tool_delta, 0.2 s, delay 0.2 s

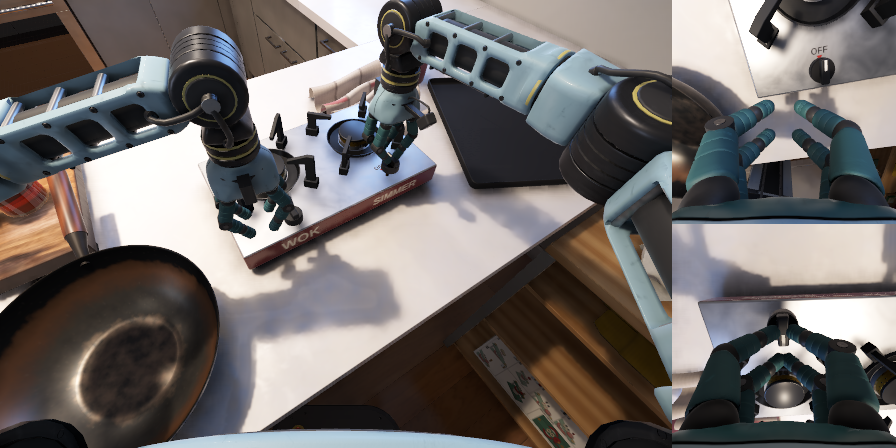R 98 412 459, -2 100 -5, -86 -4 -50, 5, tips 18 -11 129, 19 10 130, -19 4 131, -19 -5 130. L -116 378 273, 0 100 0, 94 0 35, 19, tips 19 18 131, 19 -18 131, -19 -18 131, -19 17 131. Base. Head 0 55. Camera 523, 0 82 57, 100 0 0

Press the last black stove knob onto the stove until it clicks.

R493498510500500500495t500529483i501459465m500459461r500541462 L500500500500500500499t500500500i500500500m500500500r500500500 B500500500
